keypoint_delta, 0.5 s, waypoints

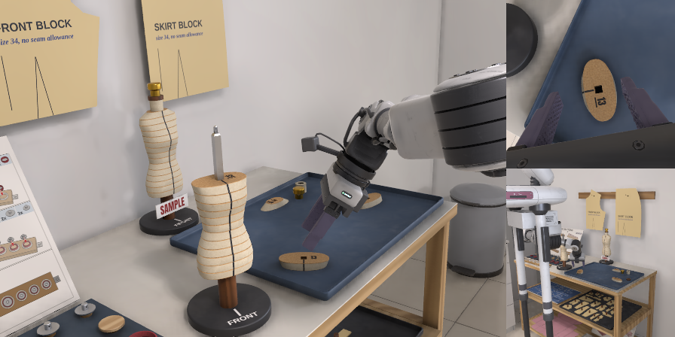R 79 384 832, -54 84 4, 8 1 100, 68. Base. Camera 1213, -2 30 95, 100 5 0

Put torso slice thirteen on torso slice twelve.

R503512505500500501501500501 B500500500
